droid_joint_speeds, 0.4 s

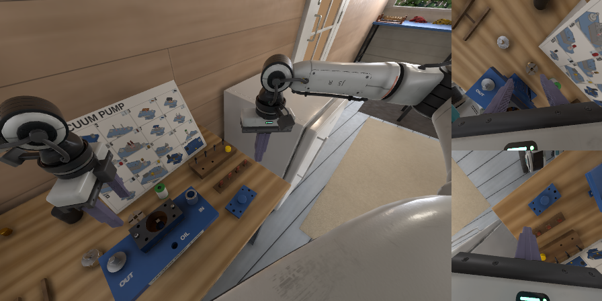R joints 96 61 -95 113 -87 89 -106, 418 -278 918, 0 0 -100, 38 92 1, 0. L joints 106 34 -107 108 -80 79 -33, 423 130 914, -1 0 -100, 97 -23 -1, 68. Torso joints 340. Base. Camera 143 -34 1310, 63 -29 -72, -42 -91 0

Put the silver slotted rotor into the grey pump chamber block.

[0.00, 0.00, 0.00, 0.00, 0.00, 0.00, 0.00, 1.00, -0.29, -0.07, -0.12, -0.20, -0.26, -0.22, -0.25, 0.47, 0.000, 0.000, 0.000, 0.000]
